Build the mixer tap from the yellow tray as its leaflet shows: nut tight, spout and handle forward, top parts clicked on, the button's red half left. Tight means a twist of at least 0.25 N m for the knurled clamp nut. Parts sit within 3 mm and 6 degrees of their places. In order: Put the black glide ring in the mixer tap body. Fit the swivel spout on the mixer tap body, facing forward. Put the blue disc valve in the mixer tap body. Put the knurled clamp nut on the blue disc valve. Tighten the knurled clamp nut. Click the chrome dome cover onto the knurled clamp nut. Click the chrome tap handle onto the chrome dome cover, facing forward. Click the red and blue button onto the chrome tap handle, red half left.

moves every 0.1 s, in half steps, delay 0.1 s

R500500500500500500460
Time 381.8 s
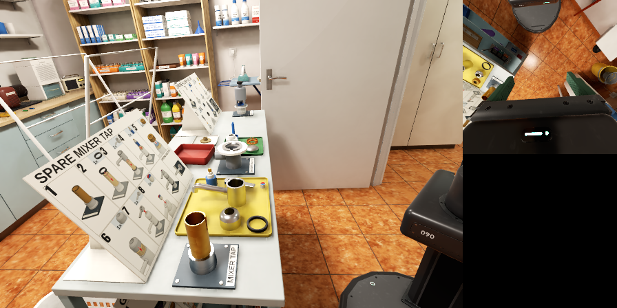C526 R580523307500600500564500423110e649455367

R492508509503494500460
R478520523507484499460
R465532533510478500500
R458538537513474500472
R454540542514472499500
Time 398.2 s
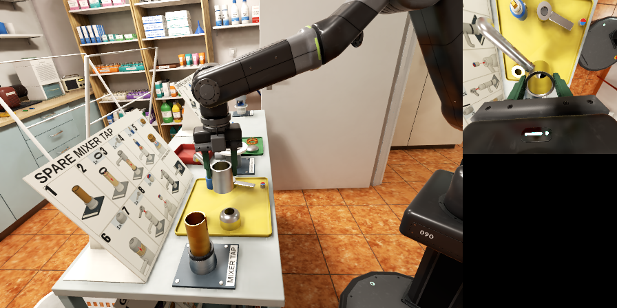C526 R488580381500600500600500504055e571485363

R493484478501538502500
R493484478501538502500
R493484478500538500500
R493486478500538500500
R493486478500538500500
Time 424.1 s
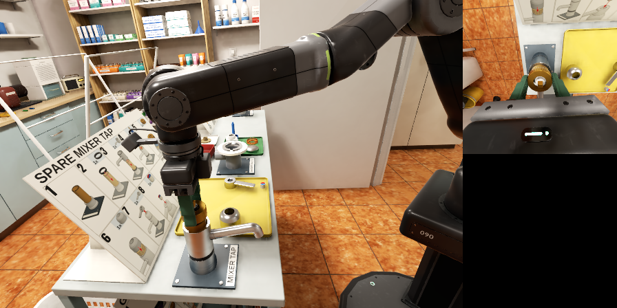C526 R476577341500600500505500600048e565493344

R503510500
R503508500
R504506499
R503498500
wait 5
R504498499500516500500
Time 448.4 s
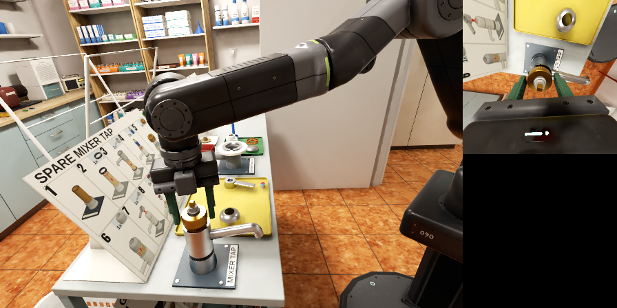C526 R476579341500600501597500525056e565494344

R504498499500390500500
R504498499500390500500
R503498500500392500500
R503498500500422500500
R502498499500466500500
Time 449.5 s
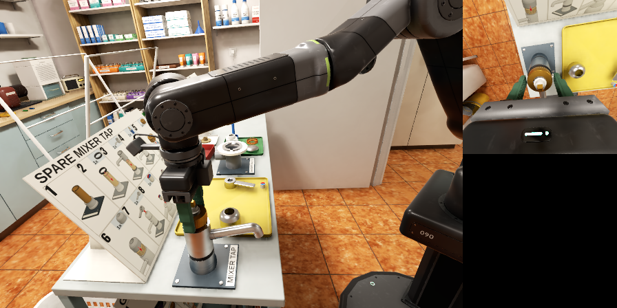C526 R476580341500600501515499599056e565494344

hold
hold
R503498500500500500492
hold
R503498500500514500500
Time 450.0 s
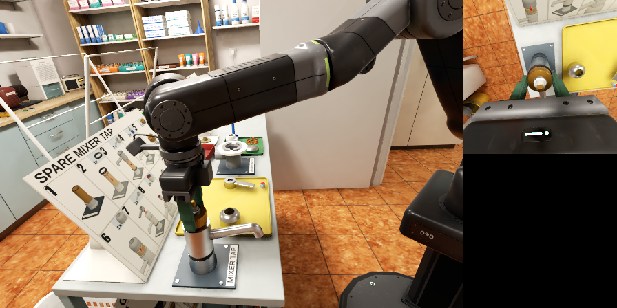C526 R476580341500600501515499599048e565494344

R503498500500552500500
R503498500500590500500
R503498500500606500500
R503498500501608502500
R503498500501608502500
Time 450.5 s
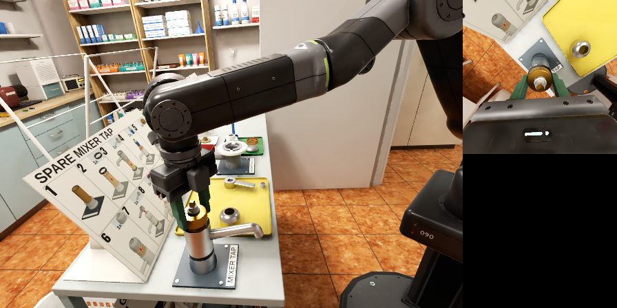C526 R476580341501600500572499569048e564494344

R503498500501608502500
R503498500500608500500
R503498500500606500500
R503498500501608502500
R503498500501608502500
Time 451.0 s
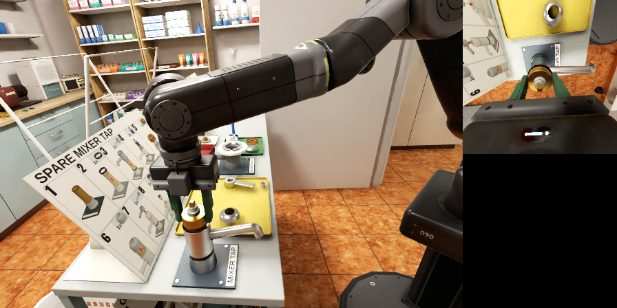C526 R476580341501600500595500468048e564494344

R503498500501608502500
R503498500501608502500
R503498500501608502500
R503498500501608502500
R503498500501608502500
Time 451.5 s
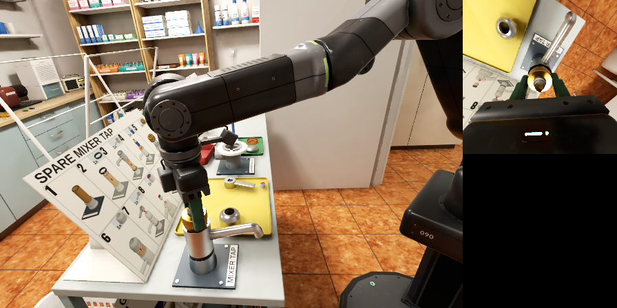C526 R476580341501600500534500406048e564494344

R503498500501608502500
R503498500501608502500
R503498500501608502500
R503498500503608500500
R503498500502602499500
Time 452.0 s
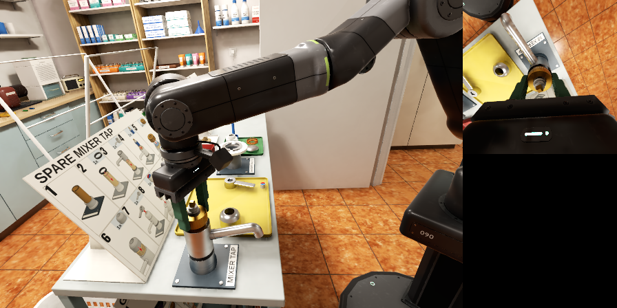C526 R476580341500600500432500427048e565494344

R503498500502588499500
R503498500502576499500
R503498500502570499500
R503498500502568499500
R503498500502568499500
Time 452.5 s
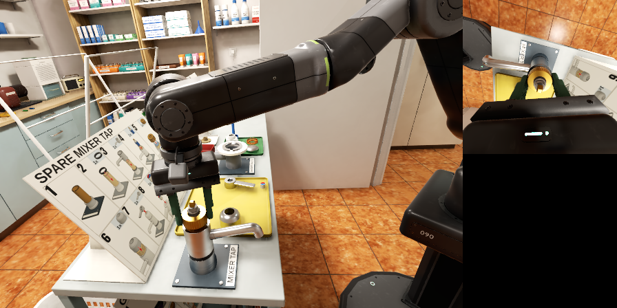C526 R476580341500600500401500484048e565494344

R503498500502568499500
R504498499500568500500
R503498500500568500500
R503498500500570500500
R503498500500574500500
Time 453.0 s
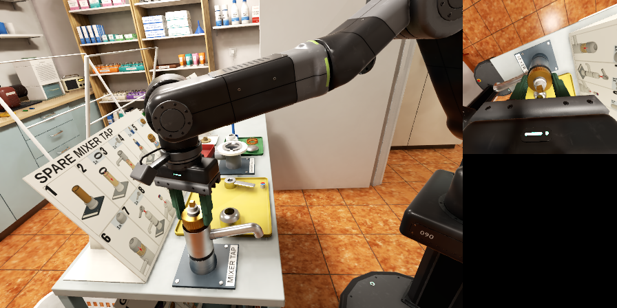C526 R476580341500600500409500542049e565494344

R503498500501574502500
R503496500500564500500
R503496498500536500500
hold
R503496500500506500500
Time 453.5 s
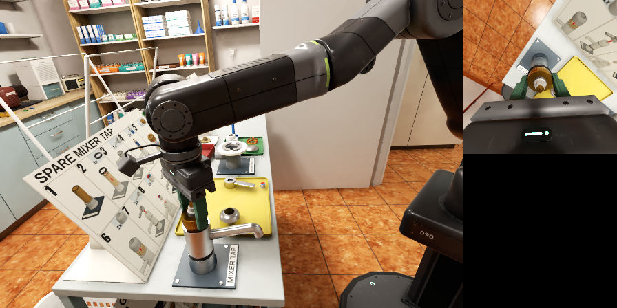C526 R476580341500600500439500579049e565494344

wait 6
R503496500500502500520
hold
hold
hold
R504496499
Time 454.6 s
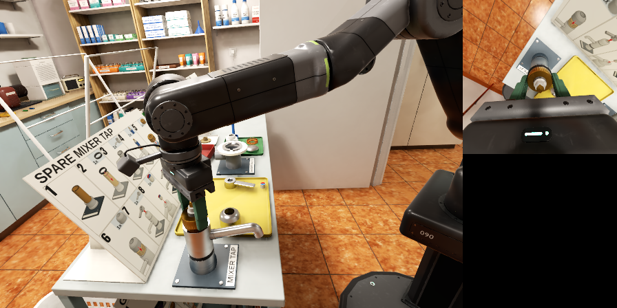C526 R476580341500600500440500580057e565494344

R504498499
R504490502
R505464506498500504500
R510448515492498509500
R519464531484494518500
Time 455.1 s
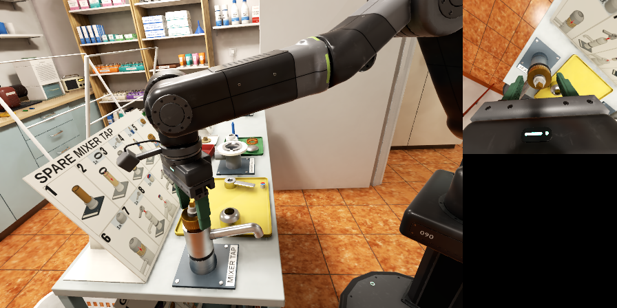C526 R476577341500600500440500580069e566492345

R526496546479492525500
R527520553476490527500
R527532553476490527500
R526538551476490527500
R527538550476490527500
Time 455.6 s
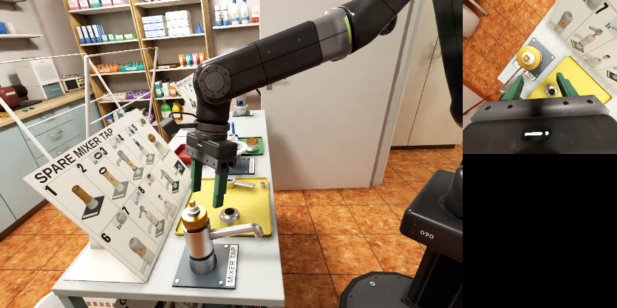C526 R481577353480596480434502575069e577480356

R528538552476492527500
R528540552476492527500
R529548549477492526500
R522554541482492522500
R514548524488494514500
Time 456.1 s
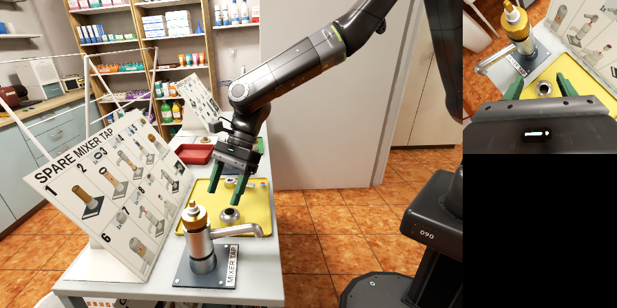C526 R488588366460581458428501570069e579478370

R507536509
R504518502
R503506500
R503500500498500501500
hold
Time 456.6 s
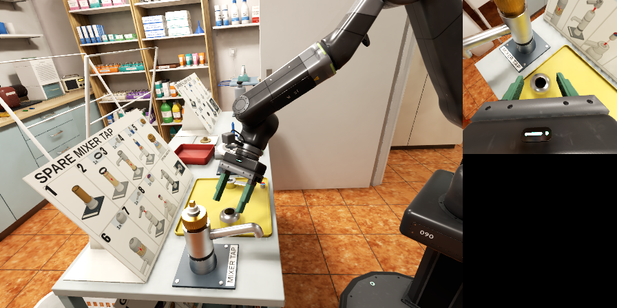C526 R490597370456576453426500568069e575482376

R503498500500500500500
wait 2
R502498499
hold
R502500499
R502500499
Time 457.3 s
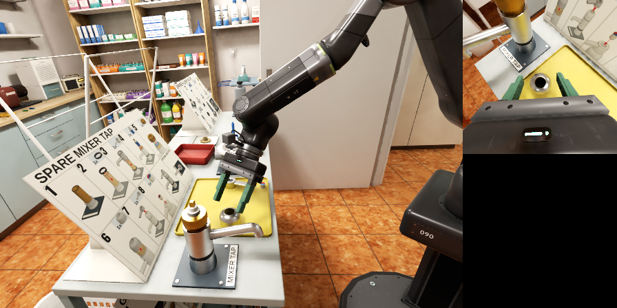C526 R490597370456576452426500568069e575482376

hold
R502498499
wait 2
R503520498
R503548498
R503556500
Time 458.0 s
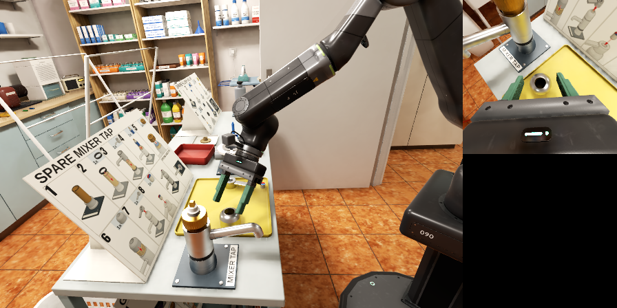C526 R490600369456576452426500568069e572485376

R503546500
R503528500
R502512499
R503502500
hold
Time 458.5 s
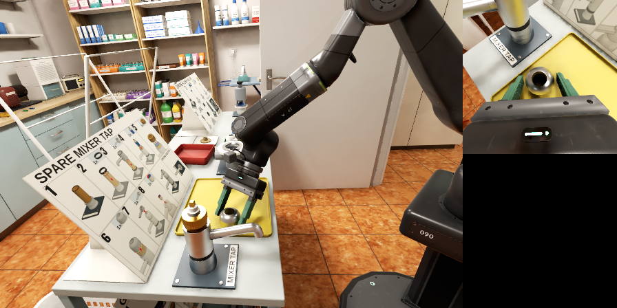C526 R489609370456576452426500568069e569489377

hold
R502498499
R502498499500500500460
R502498499500500500460
R503498500500500500460
hold
R503498500500500500460
R502498499500500500490
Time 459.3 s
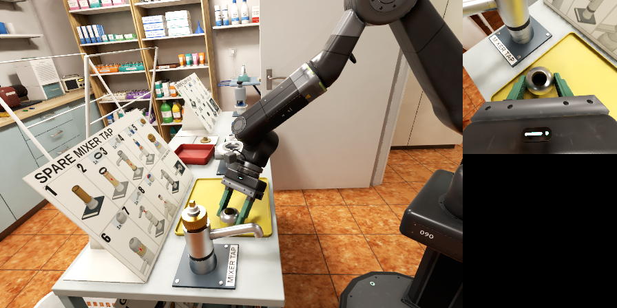C526 R490609370456576452426500568055e568489377

R502498499500500500490
R498484497500502503490
R488464494498504507500
R470444488498508514500
R449430482499514524500
R438428477498520530500
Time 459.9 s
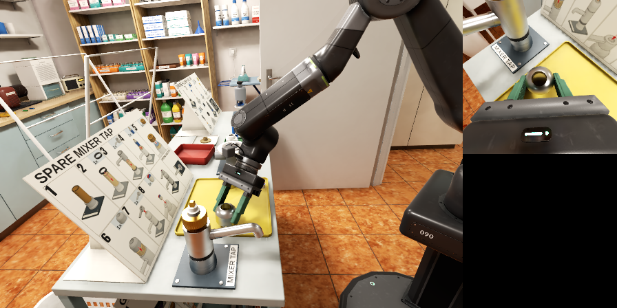C526 R486603368451573453429497570054e571486376

R437430479498522530500
R441432483498524530500
R442432488497526528500
R447434491497528525500
R453436492497530522500
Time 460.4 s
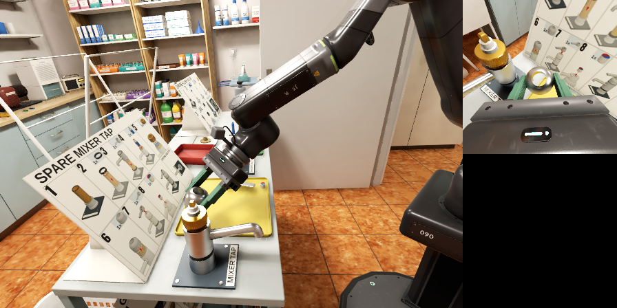C526 R469585363425557465447482583054e576481371

R461434496498532520500
R466436496498534517500
R473440498497536512500
R483446498496536508500
R493454498495534504500e516488485
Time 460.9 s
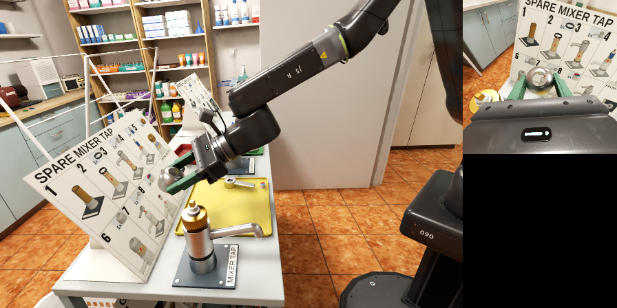C526 R458569362410543489478478595054e579478366

R501464494496530498500e515490493
R505470493493526495500e512490490
R514474486490526490500
R522478477489528486500
R532484467487526480500
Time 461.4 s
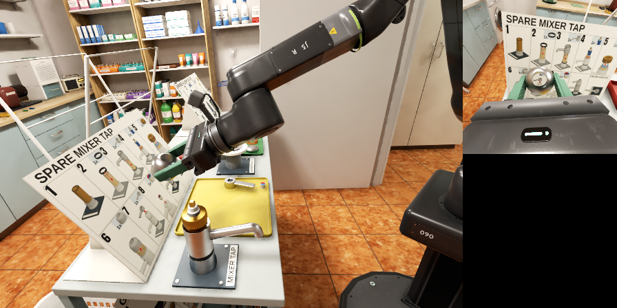C526 R458560360412545512505483598054e584474362

R540492458484522474500
R547502447482516471500
R549512440481510469500
R546532443482506474500
R541552449484504477500
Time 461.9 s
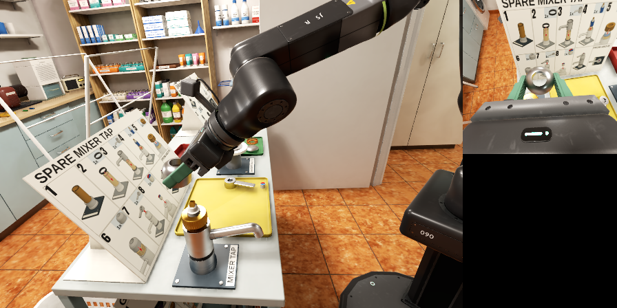C526 R468559348428567519520494598054e588472358

R527556466490502485500
R514544486
R506524498
R506510501
R503502500
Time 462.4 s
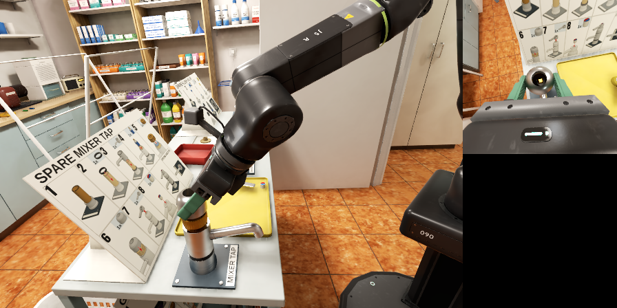C526 R474571341437576515522499598054e585474356

hold
hold
hold
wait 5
R504498502497500500500
R504502502
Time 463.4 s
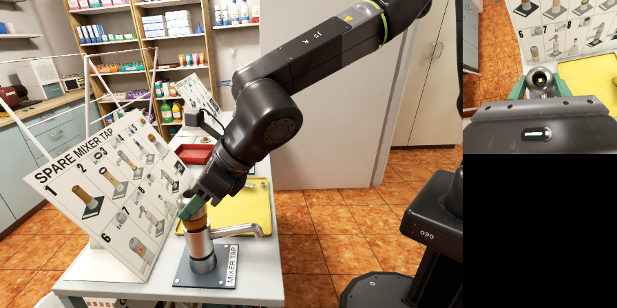C526 R474572341437576515522499598054e585474356

R503506500
R503510500
R504510499
R504508499
R503508500
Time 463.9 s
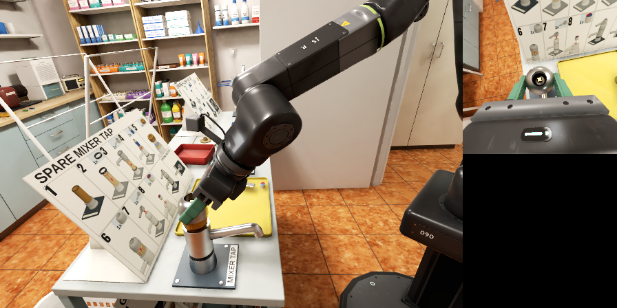C526 R474574341437576514522500598054e584475356

R503508500
R503510500
R503510500
R503510500
R503508500
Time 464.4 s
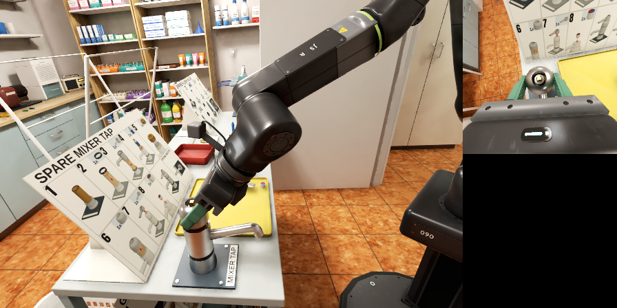C526 R474577341437576514522500598054e583476356

R503508500
R503510500
R503510500
R503510500
hold
